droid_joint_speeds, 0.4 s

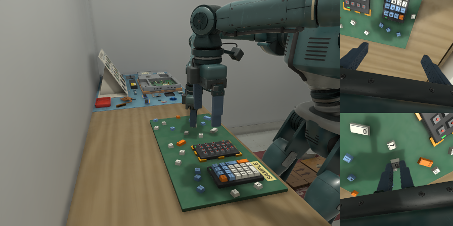R joints 94 35 -115 104 -95 67 -82, 438 -145 73, 3 -1 -100, 47 88 0, 15. L joints 108 32 -105 88 -75 85 -127, 506 152 236, 0 0 -100, 0 100 0, 110. Torso joints 393. Base. Camera 709 652 447, -20 -91 -37, -97 23 -3

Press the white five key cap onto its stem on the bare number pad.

[-0.09, -0.65, 0.08, -0.06, -0.07, 0.02, -0.20, 0.90, 0.00, 0.00, 0.00, 0.00, 0.00, 0.00, 0.00, 0.00, 0.000, 0.000, 0.000, 0.000]
